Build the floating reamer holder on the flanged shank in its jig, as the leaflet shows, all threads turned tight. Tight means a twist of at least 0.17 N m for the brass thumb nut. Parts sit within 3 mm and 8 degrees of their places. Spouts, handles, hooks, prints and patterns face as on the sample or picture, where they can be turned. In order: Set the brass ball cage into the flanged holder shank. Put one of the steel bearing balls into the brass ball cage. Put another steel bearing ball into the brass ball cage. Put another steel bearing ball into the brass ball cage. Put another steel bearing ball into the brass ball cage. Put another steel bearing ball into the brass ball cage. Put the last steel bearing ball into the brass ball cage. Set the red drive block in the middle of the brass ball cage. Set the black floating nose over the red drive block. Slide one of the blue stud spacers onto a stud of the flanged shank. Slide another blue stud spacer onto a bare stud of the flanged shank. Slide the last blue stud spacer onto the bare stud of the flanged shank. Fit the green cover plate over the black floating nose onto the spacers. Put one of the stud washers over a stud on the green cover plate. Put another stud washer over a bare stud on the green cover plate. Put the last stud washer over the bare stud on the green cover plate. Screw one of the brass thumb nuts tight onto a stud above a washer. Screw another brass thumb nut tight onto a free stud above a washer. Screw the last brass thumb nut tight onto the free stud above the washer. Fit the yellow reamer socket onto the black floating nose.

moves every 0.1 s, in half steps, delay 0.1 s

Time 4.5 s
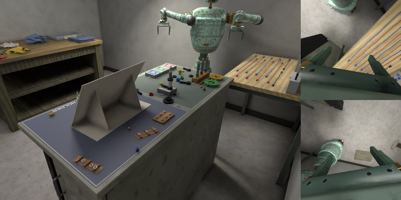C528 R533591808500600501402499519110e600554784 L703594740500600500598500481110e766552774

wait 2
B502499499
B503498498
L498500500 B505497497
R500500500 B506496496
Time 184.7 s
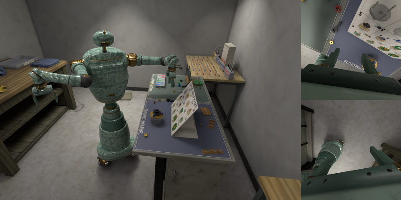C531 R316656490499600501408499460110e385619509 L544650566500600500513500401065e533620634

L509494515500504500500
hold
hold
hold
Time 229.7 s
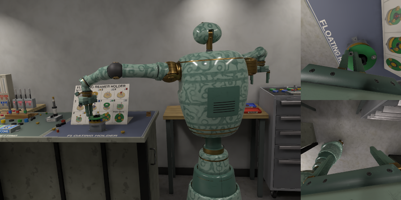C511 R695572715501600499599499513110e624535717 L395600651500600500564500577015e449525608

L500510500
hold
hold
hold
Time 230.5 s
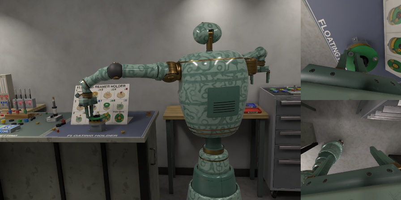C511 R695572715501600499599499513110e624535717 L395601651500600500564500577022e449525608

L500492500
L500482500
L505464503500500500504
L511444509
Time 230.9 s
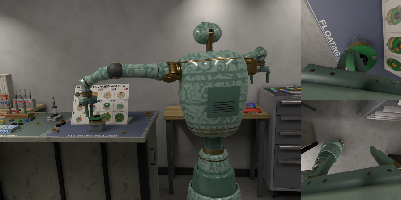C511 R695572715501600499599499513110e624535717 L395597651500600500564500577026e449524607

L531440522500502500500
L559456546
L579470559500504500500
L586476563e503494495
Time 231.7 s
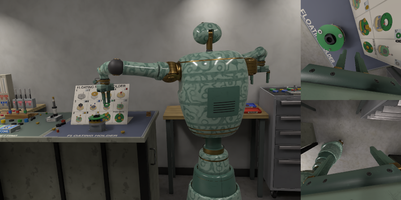C511 R695572715501600499599499513110e624535717 L423583671499600500567501574026e451520604

L593484558
L594486557499502497500
L593488558
L592490560
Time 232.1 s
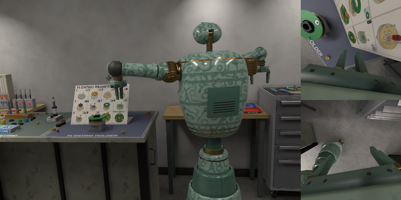C511 R695572715501600499599499513110e624535717 L446579686500600500568500573026e448524613

L591494562
L589498565
L585504569500496500500
L579512575e513560602
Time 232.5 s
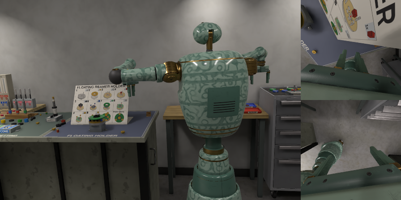C511 R695572715501600499599499513110e624535717 L465578700500600500567501574026e447539632

L569522581501496498500
L560532585501496498500
L551544584500496500500
L541552586502496501500
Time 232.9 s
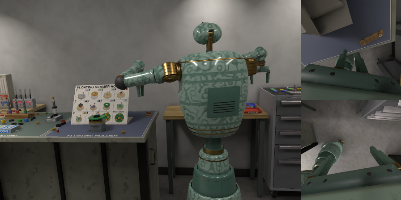C511 R695572715501600499599499513110e624535717 L479585718500600499565501576026e454549653

L536556585
L532560585
L530562584
L528564583
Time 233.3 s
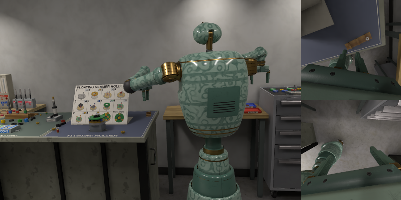C511 R695572715501600499599499513110e624535717 L487598737500600499565500576026e466559670

L525568572
L519572555502502501500e563540539
L511564534e545534521
L502548513e522524506
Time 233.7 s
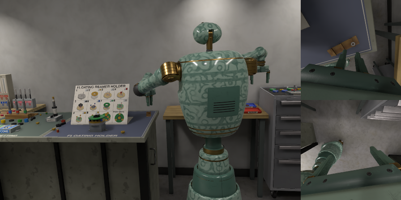C511 R695572715501600499599499513110e624535717 L492611750500600499566501576026e479566680

L496530500
hold
L497504498
hold
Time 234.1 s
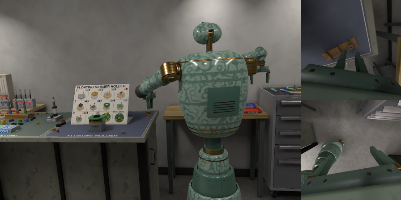C511 R695572715501600499599499513110e624535717 L491615750500600500565500576026e480568679

hold
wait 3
L499500497
hold
hold
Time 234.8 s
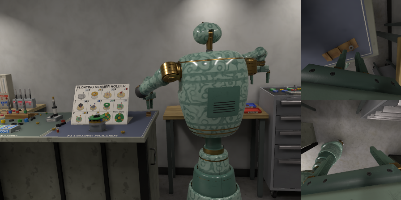C511 R695572715501600499599499513110e624535717 L491616750500600500565500576026e480568679

L500498500
hold
L496506502
L493514505
L493522505
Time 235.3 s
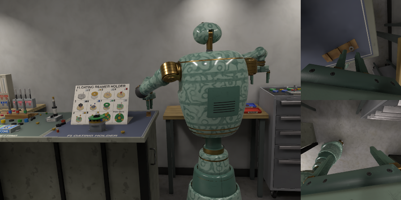C511 R695572715501600499599499513110e624535717 L490617751500600500565500576026e480568679

L493526505
L495522504
L499514502
L501506498
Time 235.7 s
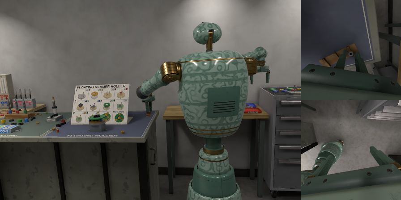C511 R695572715501600499599499513110e624535717 L489622752500600500565500576026e482570680

hold
hold
L501504498500500500474
hold
hold
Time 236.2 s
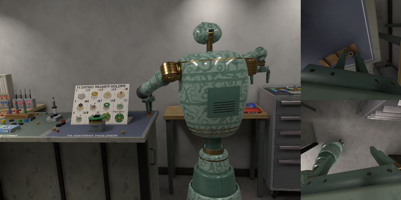C511 R695572715501600499599499513110e624535717 L489622752499600500565500576020e482570679

hold
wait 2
L500490500
L499472497
L499442490
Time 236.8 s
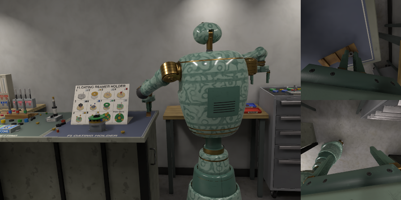C511 R695572715501600499599499513110e624535717 L489620752500600500565500576015e481569679

L497420477
L492416454
L487420430
L483426417
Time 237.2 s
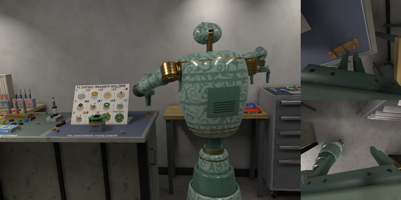C511 R695572715501600499599500513110e624535717 L488604745499600501565500576015e470563673

L479430412497498498500
L474434409
L467440409497498498500
L455446410498498499500
